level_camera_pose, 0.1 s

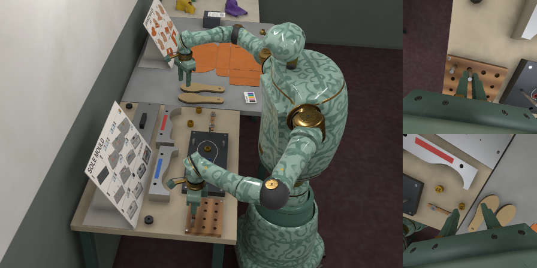R -40 1093 1820, 0 100 0, -59 0 81, 50. L 16 1199 1113, -1 100 0, 8 0 100, 10. Base. Camera 1262, 2 61 79, 100 -4 0
R490773705500600500441500581050 L504800528499600500508500600010 B500500500

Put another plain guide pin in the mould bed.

L504797534499600500508500600000
